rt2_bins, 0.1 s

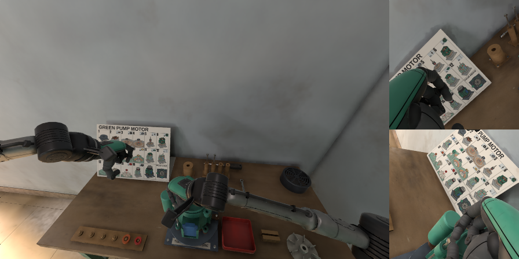R 336 100 226, -4 16 -99, 71 70 9, 0, tips 18 35 106, 19 54 108, 7 44 67, -10 41 59, -21 40 54. L 388 280 317, 1 -1 -100, -99 15 -1, 21, tips 17 -22 106, 17 -72 107, 7 -43 74, -10 -40 66, -21 -39 60. Base. Camera 98 9 692, 82 9 -57, 11 -99 0

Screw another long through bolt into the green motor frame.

0 128 128 126 128 128 128 255 128 128 128 128 128 128 128 128 128 128 128 128 128 128 128 128 128 128 128 128 128 198 128 128 128 128 128 128 128 128 128 128 128 128 128 128 128 128 128 128
